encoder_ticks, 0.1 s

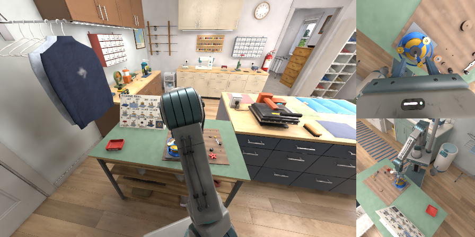R joints -15 26 -28 99 14 59 -40, 570 -50 1013, 0 1 -100, 38 -92 -1, 52. Torso joints 509. Base. Camera 22 123 1540, 78 -26 -57, -31 -95 0
1877,2338,1735,3171,2208,2719,1592,52,509,0,0,2048

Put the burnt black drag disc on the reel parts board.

1885,2357,1743,3188,2218,2685,1583,52,509,0,0,2048
